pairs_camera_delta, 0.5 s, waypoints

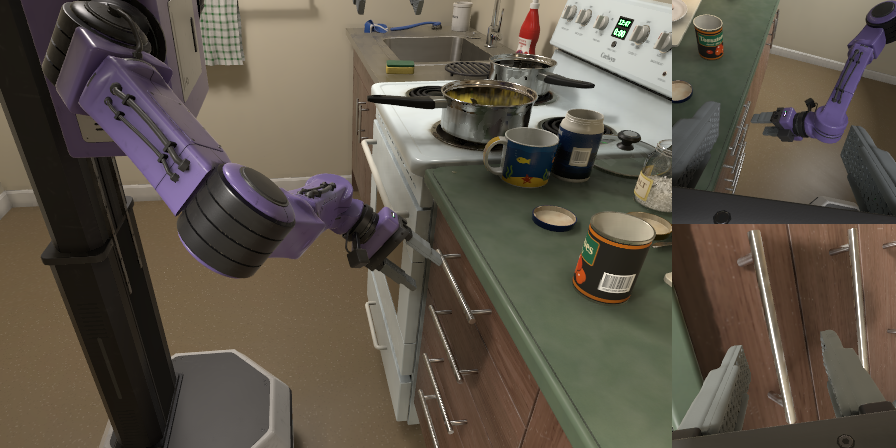R 150 80 850, 79 57 23, -61 70 36, 55. L 96 -392 865, 12 85 -51, -99 6 -14, 94. Camera 1343, 0 -85 -52

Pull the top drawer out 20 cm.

R: position x=+23 y=+6 z=+7 rotation rx=+0.0 ry=+0.2 rz=-0.4 grip=-19 | L: position x=+0 y=-1 z=+0 rotation rx=+0.0 ry=+0.0 rz=+0.0
